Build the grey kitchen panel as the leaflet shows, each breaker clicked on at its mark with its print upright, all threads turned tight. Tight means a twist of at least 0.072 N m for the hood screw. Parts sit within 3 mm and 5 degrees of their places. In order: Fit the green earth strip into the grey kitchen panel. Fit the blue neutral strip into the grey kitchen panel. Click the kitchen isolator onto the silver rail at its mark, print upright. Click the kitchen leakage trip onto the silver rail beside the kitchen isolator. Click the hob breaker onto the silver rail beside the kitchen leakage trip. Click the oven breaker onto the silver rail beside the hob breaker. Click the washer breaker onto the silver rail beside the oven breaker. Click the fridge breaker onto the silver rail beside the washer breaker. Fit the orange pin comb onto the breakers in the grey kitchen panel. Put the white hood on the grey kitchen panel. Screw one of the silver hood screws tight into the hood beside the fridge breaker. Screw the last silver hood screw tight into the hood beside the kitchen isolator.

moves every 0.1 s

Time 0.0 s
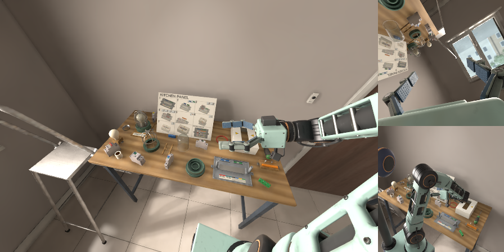C543 R530583329406527523470474408138e557506259 E519542

hold
E490504
E466515
E440526
E426532
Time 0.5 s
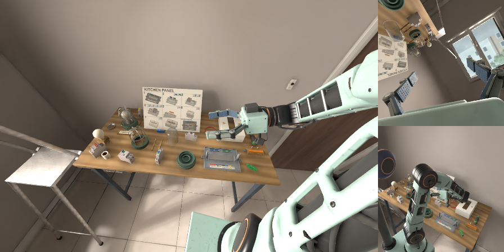C546 R514581332404527508485474405138e551504268 E510546

E436527
hold
hold
hold
hold
hold
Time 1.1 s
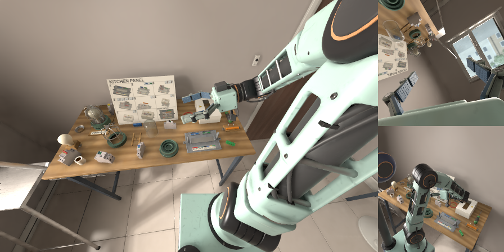C551 R495580334404527491502474403138e543503277 E500550

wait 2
B500501500
B500504501
B500509503
B500514504
B500518505
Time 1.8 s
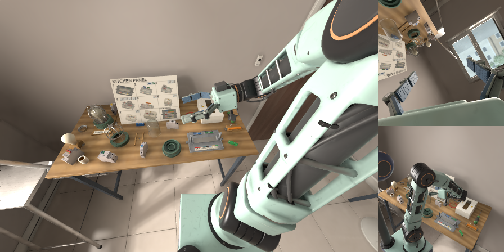C551 R495580334404527491502474403138e544503277 E500550

B500522507
B500526508
B501530509
B501533509
B500534510
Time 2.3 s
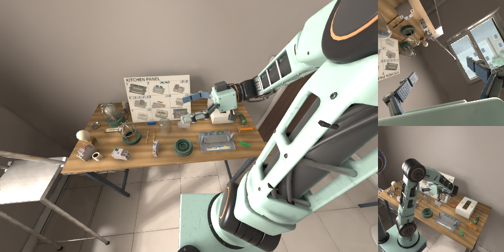C551 R495580334404527491502474403138e545503276 E500550

B500535510
B500536511
B500537511
B500537511
B500536510
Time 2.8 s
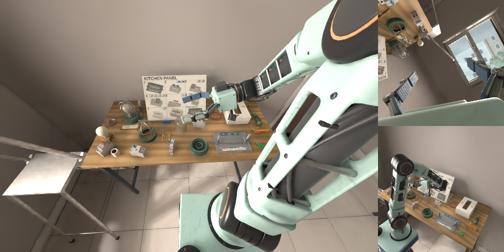C551 R495580334404527491502474403138e545503277 E500550

B500534510
B500531509
B501529509
B501526508
B500522506
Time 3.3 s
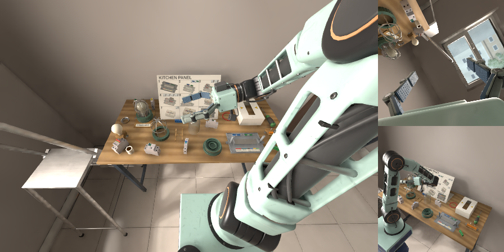C551 R495580334404527491502474403138e545503276 E500550

B500517505
B500513504
B500508503
hold
hold
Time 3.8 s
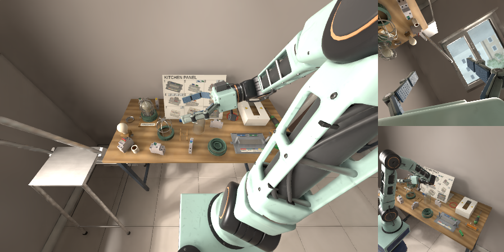C551 R495580334404527491502474403138e543503277 E500550

hold
hold
hold
R501501500
R503504501498501498500
R509509503495503494500
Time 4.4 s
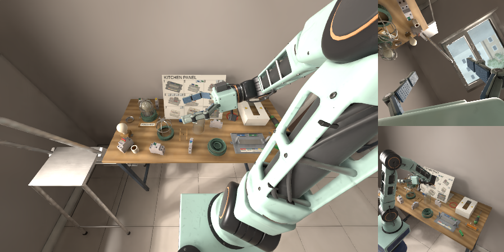C551 R495581334404528491501473404138e543503277 E500550

R517515506492506490500
R525522508489509487500
R534528509485512484500
R544533510483516480500
R554535511482519477500
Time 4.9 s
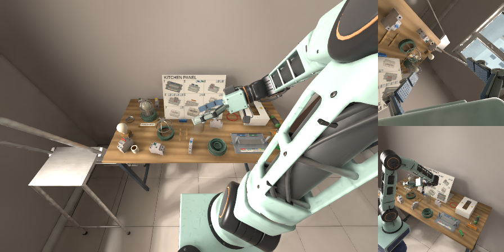C551 R511593338414551499474454415138e544503276 E500550

R564535511481523476500
R574533509481528475500
R584530506482531474500
R591524503484534473500
R593518500487535474500
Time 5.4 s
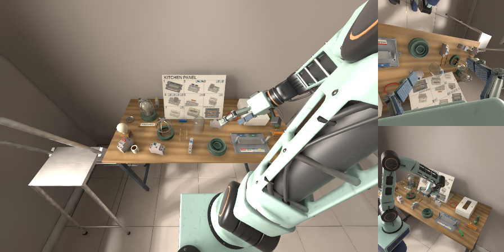C551 R552610342448585512419456462138e546503274 E500550

R596510497491536475500
R594503493494535476500
R590497489496534478500
R582491487499531480500
R573488487501527482500
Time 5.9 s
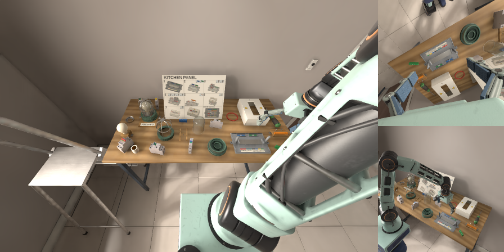C551 R601612338497598520404492525138e547502271 E500550

R562486487502523484500
R549487488502518487500
R536489490502514491500
R523492494502509494500
R512496498501504496500
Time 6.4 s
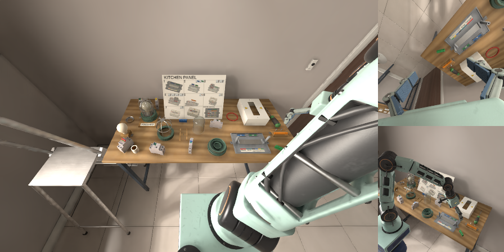C551 R626606333522595520416508554138e547502270 E500550

hold
R500500500
hold
hold
R503513503501500500490
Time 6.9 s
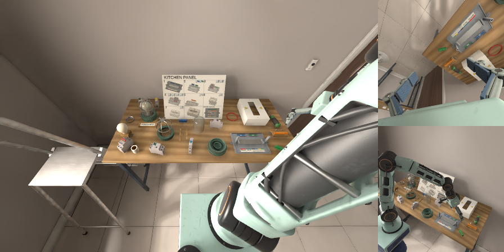C551 R627605333524595520417509555138e547502270 E500550

R507529506502500501474e515505515
R510542509502499502500
R512549510503499502469
R511553511503499501500
R511553511503500501484
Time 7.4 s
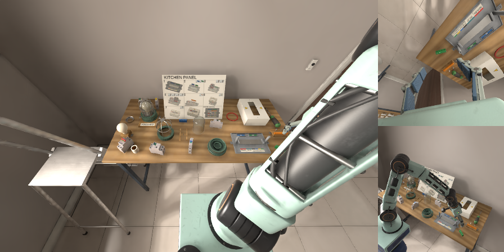C551 R631625337521595524416505555095e559507283 E500550

R510548509503500501500
R508541507503499501487
R506533506503499501500
R504525504
R502514502502500500500
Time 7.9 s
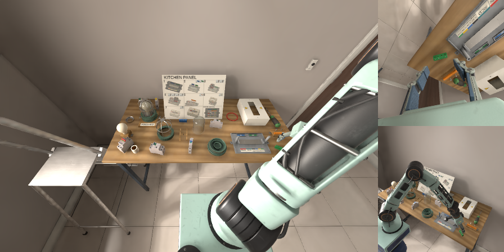C551 R636649341519594528416501554076e574516290 E500550

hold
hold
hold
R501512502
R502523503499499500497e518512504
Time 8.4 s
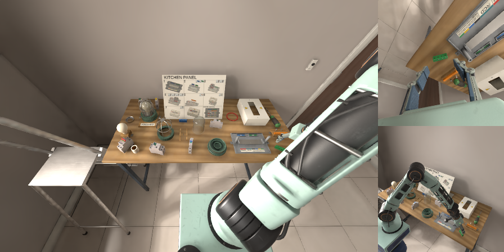C551 R637652341519594529416500554076e577518290 E500550

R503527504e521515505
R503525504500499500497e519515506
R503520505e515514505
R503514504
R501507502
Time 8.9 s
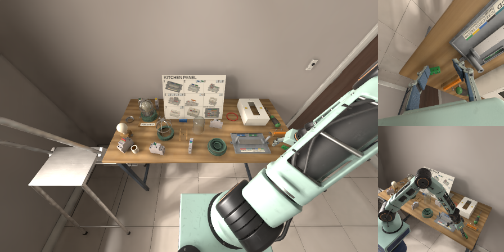C551 R638664343518594528415500553072e586525293 E500550

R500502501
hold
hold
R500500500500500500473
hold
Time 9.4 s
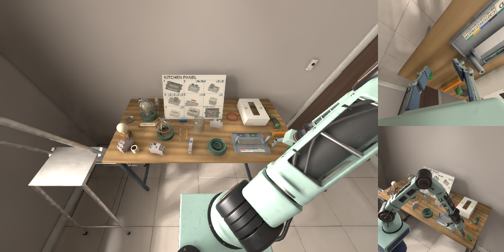C551 R638664343518594529415500553071e586525293 E500550

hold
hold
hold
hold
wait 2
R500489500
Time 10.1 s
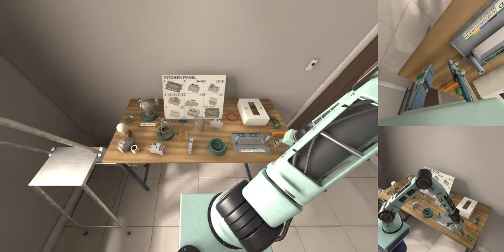C551 R638664343518594529415500553045e586525293 E500550

R501477499499500501507
R506469498494500503500
R514466495490501506523
R525469492489501506500
R534477488492501504513
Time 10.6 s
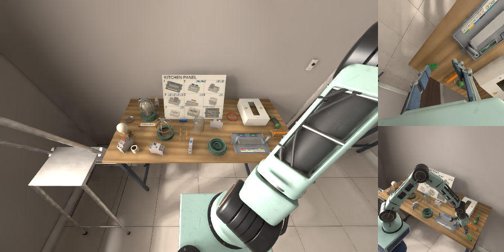C551 R644649342512598518416501554068e577522298 E500550

R532493491503501499500
R525506494512501493500
R514514496511500493500
R506517498506500496500
R502513500
